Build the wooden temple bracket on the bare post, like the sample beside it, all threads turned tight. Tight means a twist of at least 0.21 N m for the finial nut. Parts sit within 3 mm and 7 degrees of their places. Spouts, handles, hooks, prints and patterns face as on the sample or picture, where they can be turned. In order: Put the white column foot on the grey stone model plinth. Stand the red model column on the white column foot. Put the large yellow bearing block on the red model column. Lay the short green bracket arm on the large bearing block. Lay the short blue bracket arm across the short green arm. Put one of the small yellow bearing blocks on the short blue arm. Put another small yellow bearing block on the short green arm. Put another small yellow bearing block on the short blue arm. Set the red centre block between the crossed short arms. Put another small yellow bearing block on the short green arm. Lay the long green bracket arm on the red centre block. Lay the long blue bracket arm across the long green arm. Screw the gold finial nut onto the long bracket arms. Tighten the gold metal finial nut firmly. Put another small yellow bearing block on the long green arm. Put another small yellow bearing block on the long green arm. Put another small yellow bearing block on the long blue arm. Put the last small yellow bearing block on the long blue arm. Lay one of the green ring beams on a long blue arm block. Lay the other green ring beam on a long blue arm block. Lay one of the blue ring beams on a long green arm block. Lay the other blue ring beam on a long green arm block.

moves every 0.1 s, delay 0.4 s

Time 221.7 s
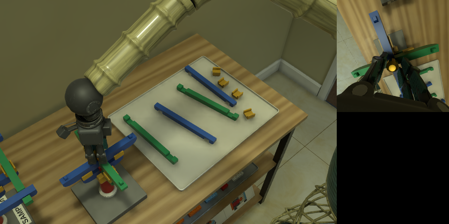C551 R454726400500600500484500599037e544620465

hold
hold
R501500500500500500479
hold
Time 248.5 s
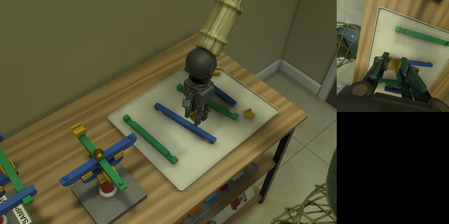C551 R523744447500600500433500574032e583606515

R468481459e478499470
R469481459500501501500e479500469
R468481459500501500500e479501468
R469482459e480503468
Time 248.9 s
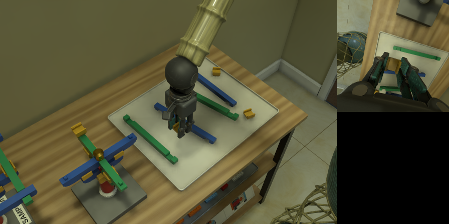C551 R511737431501600501434500575032e572605501

R468482459500501501500e480503467
R469482460500501501500e482503467
R470482461e483504467
R473484464499501500500e485505469
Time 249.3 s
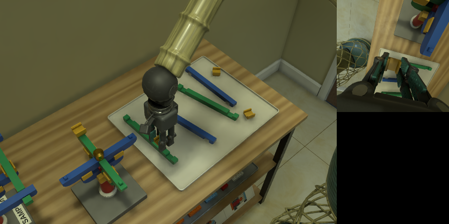C551 R496728411500600500435500576032e562605488

R476486469e487505473
R479488474500501501500e489505477
R484492479
R488498484
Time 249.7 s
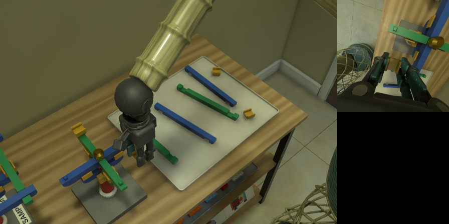C551 R482720394501600501436500577032e554606473

R492507490
R496514496
R499514499
R500510500
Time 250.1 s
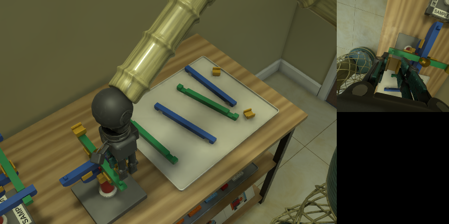C551 R473715382500600500437500578032e549609462

R500506500
R500503500
hold
R501501500
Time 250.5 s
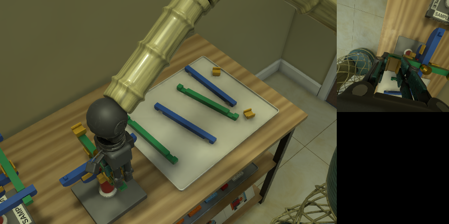C551 R471719379500600500437500578032e546611459

hold
hold
hold
hold
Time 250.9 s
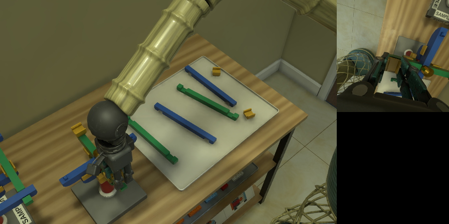C551 R470721379500600500437500578032e546612458

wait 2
R500501499
R500503499
R500505499
R500505500
R500505500
R500505500e498505501
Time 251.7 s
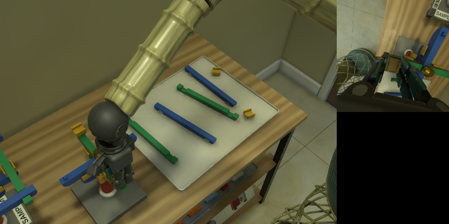C551 R471721379500600500437500578032e546612458

R500505500e497506501
R500505500
R500505500
R500507500
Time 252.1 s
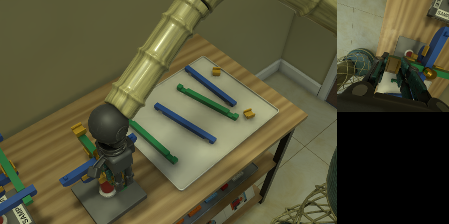C551 R471724379500600500437500577032e545613458

R500506500
R500505500
hold
hold
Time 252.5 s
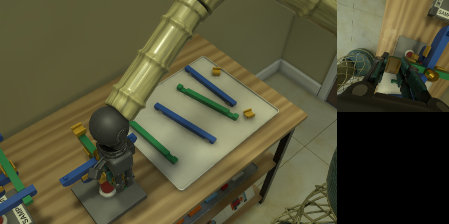C551 R471726379500600500437500578032e545615458

R500502500
R500500500501500499510
R500500500501500499508
R500500500500500500500
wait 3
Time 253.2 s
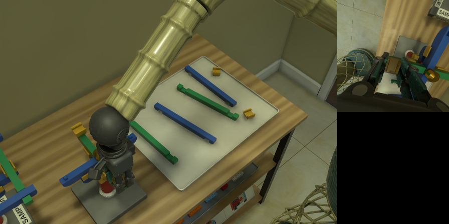C551 R471726379500600500437500578032e545615458

hold
hold
R500490500
R501480501500500500507
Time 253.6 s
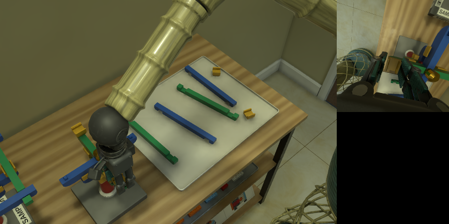C551 R471726379500600500437500578040e545615458

R504475507500501500500e509487509
R509478514500502500500e511487515
R513489525500503500500e514487522
R518502534500505500500e515490528
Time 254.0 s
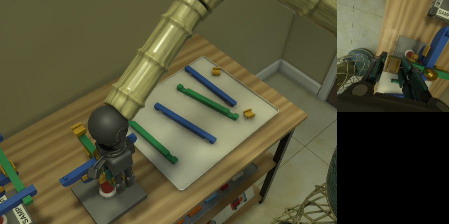C551 R470723379500600500437500578040e545614458

R521510541500506500500e516492533
R523512545500506499500e518492535
R524513546500506499500e519494534
R523514545500506500500e520495533
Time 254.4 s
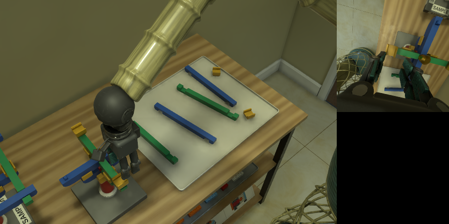C551 R475716387500600500440500580047e550608464

R523514545500506500500e520496533
R524514546500506499500e520496532
R524515546500506499500e521497530
R523515545501506500500e521499529
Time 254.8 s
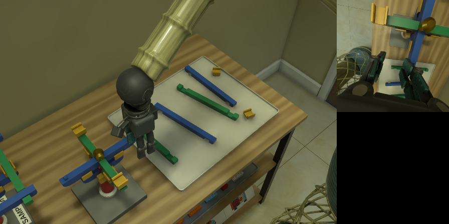C551 R483721404500600500447500585047e558605479

R523514544501506500500e522500529
R523515545500506499500e522501529
R523516545500506499500e522502528
R523516545501506500500e523502527
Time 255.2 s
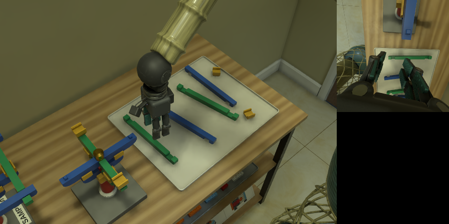C551 R494727424500600500455500589047e567603493

R523515545501506500500e525503527
R523514545500506500500e525504526
R523515545500506500500e526504526
R524516545501507499500e526506525
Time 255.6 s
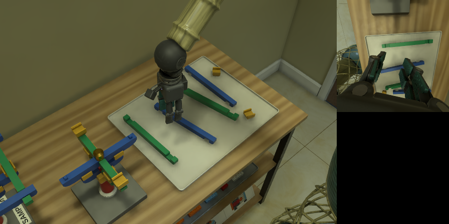C551 R505735446500600500464500593047e577603506

R524516545501506499500e526507524
R523515545500506500500e528507524
R523515545500506500500e528507523
R524516545501506500500e528509522
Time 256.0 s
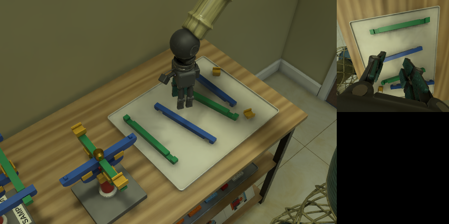C551 R515742466500600500473500596047e588605518

R523516545501506500500e528510521
R523515545500506500500e530511521
R523515545501506500500e530511520
R523515545501506499500e528512518
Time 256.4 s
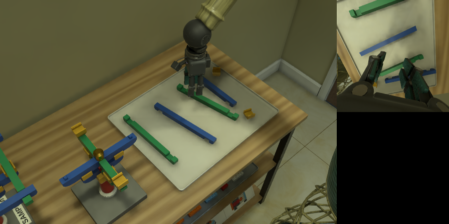C551 R525749486500600499482501598047e601609529

R523515545501506499500e529512517
R523515544500506500500e529513516
R522514541500506500500e527512514
R520513538501506500500e524512512
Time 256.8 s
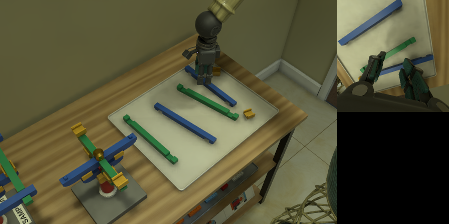C551 R535755506500600500491500600047e614614539

R517511533501505500500e520511509
R514510527501504500500e517509507
R511509521e511507505
R508510516501502500500e507509505
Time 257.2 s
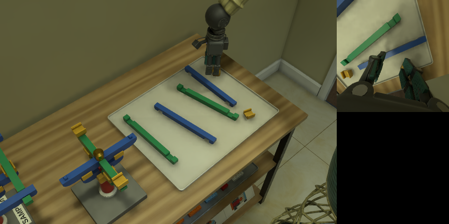C551 R544761523500600499499501600047e627619546

R505514510e499508503
R503518504500501499500e493508502
R501515501
R500510500
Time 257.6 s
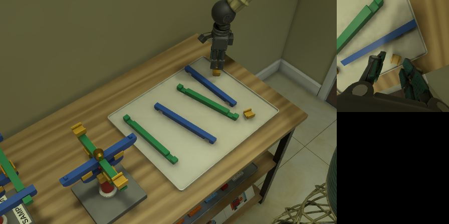C551 R551766536500600500505500600047e636624550

R500505499
R500502499
hold
hold
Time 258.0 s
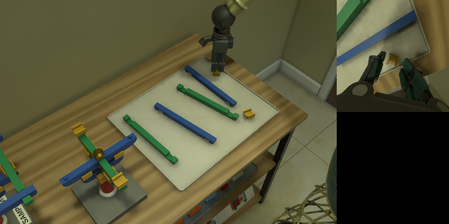C551 R552773539501600500507500600047e634628551

R500500499
hold
hold
hold
R499506499
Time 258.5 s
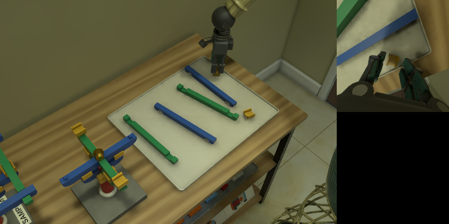C551 R552775539501600500507500600047e633628551

R499513499500500501500
R500514499
R500510500
R500505500
R500501499
hold
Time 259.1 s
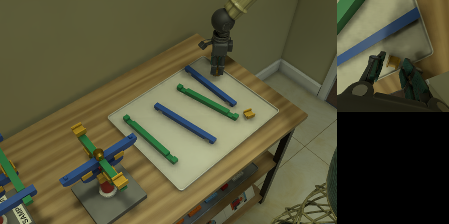C551 R552778538500600500506500600047e631630551

R500499500500500500475
Re502502501
hold
R500500499
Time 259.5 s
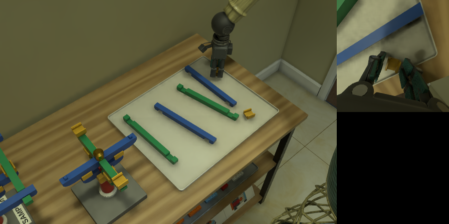C551 R552781538500600500507500600047e629631551

hold
hold
hold
hold
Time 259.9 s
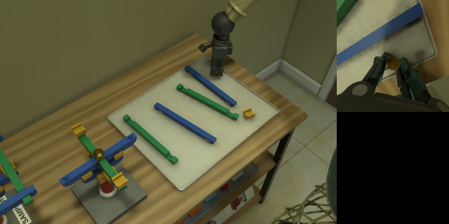C551 R552780538500600500507500600031e630631552

R499491498
R498481496500501500500e508491499
R493474488500502500500e504486496
R488472479500504500500e495483492
R481474470500506499500e485481489
R476477464500507499500e475482486
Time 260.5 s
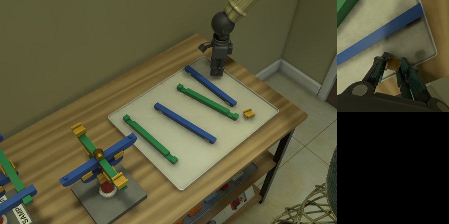C551 R551779538500600500507500600031e630630551

R475480459500507499500e469482483
R474480458500508500500e470482482
R474479458500508501500e471483481
R473479458499508501500e471483479
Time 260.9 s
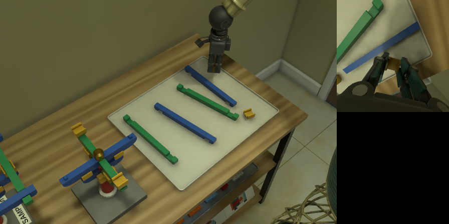C551 R546768530500600500512500599031e628623548

R472479458499508500500e471484478
R473479458499508500500e473485478
R474479459500508500500e473485477
R473478458500508500500e473486475
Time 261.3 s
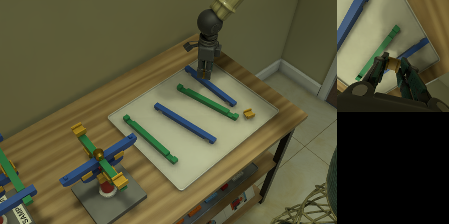C551 R535759513500600501524499597031e615615540

R473479458499507500500e474486474
R474479458499507500500e476487474
R474479459500508501500e476488474
R473479459500508501500e477489473
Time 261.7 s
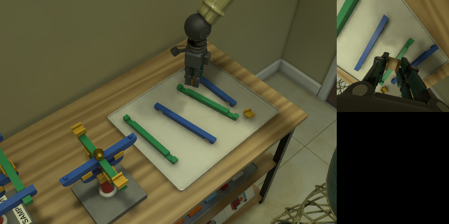C551 R524750494500600500536499593031e602608530

R473479458499508500500e477490472
R474480458499508500500e478490471
R474480459500508500500e479491470
R474479458500507500500e480492469
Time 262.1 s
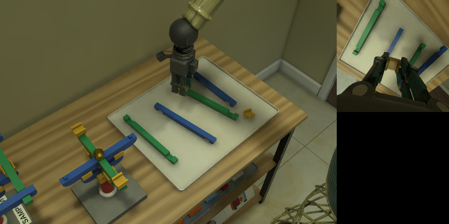C551 R512741476500600501546499589031e591602518

R473479458500507500500e480493469
R473479459499508501500e481493470
R474479459499508501500e482494469
R474479459500508500500e483495468
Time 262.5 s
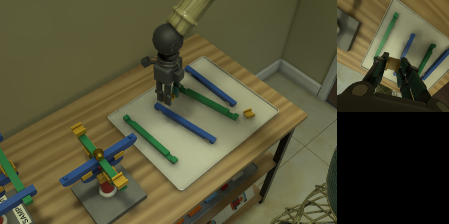C551 R501733458500600500557500582031e581597505

R475481461500507500500e484497469
R477483464500507501500e486498472
R481485469500506501500
R484487474499505500500
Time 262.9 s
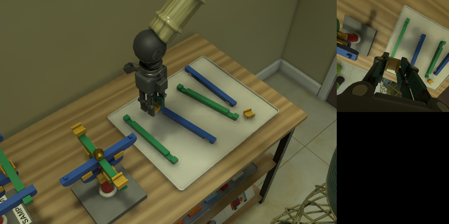C551 R489723440500600500566500575031e572594491

R487492479499504500500
R490498485500503500500
R494507491
R497513495
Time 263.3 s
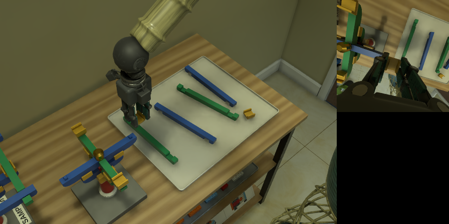C551 R479716424500600501573500568031e566593478

R499514498e494507501
R500511500
R500506501
R500503500
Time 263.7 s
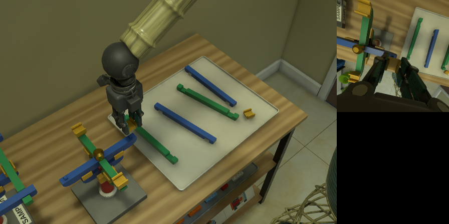C551 R475715417501600500577499564031e562594471

hold
hold
hold
hold
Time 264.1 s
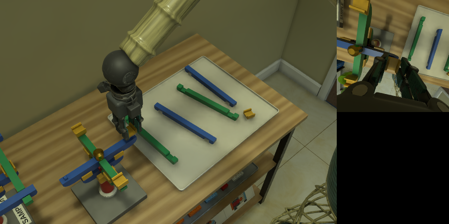C551 R474720417500600500576500564031e560596471

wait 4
R500501500
R500504500
R501505500
R501505500500501499500
R500505500
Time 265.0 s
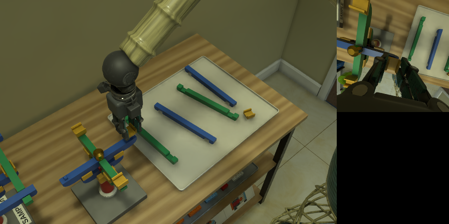C551 R474720417500600500576500564031e560597471

R500506500
R500505500
R500505500
R500505499
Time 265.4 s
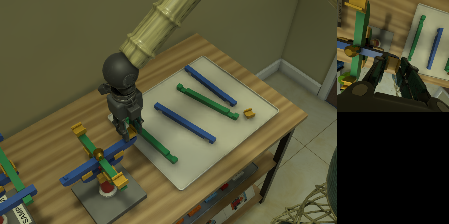C551 R474722417501600500577499564031e559597471

R500507499
R500506499
hold
hold
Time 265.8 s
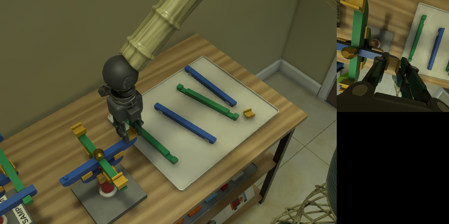C551 R474724417501600500577499564031e558598471

R500502499
R500500499500500500510
R500500499500500500508
hold
hold
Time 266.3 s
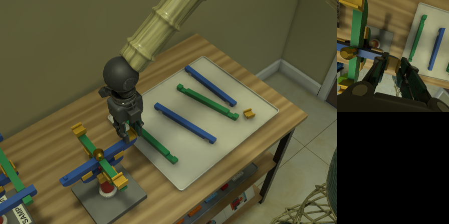C551 R474725417501600500577499564031e558599470

hold
hold
R501490500e504497504
R502481501500500500503e508492506
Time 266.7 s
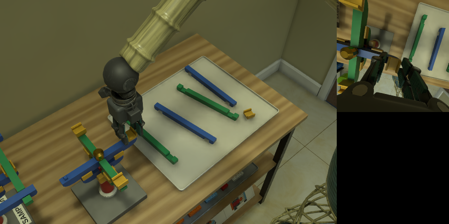C551 R474725417501600500577499564040e558598470

R509479506e513488508
R517485510500501500500e516486510
R526498516500502500500e518487514
R534511521500503500500e517488517
R539519525500503500500e518490518
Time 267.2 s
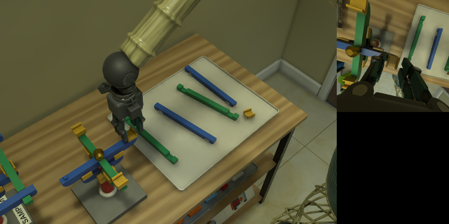C551 R475720418501600500577499564043e560597471

R542521526500503499500e518491517
R542521526500503499500e517492516
R542520526500503500500e517491515
R542521526500503500500e516492513
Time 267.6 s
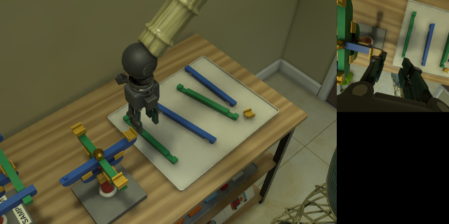C551 R487721425500600500579500561043e567591477

R543521526500503499500e515493512
R543522526501503499500e514494510
R542521526501504500500e513494508
R542521526500504500500
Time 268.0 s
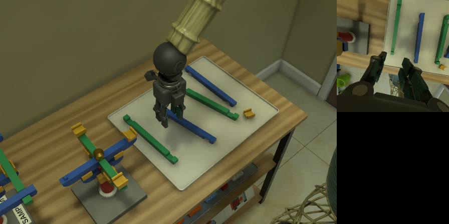C551 R506730437500600500582500557043e575587484

R542521526500503499500
R542522527501503499500
R541521526501503500500e504495498
R542521525500503500500e501497496
